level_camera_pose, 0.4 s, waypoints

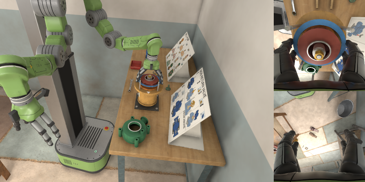R -328 532 419, 0 100 0, 92 0 -39, 126, tips 18 -74 147, 18 74 147, -18 74 147, -18 -74 147. L 111 650 934, 0 100 0, 100 0 -9, 126, tips 18 76 144, 18 -76 145, -18 -76 145, -18 77 145. Base. Camera 836, 3 62 78, 100 -5 0
R418633355500600500592500461126t500500500i500500500m500500500r500500500 L528662484500600500600500491126t500500500i500500500m500500500r500500500 B500500500

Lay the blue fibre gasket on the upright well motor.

L528668484500600500600500491122t500497501i500505502m500507503r500492503
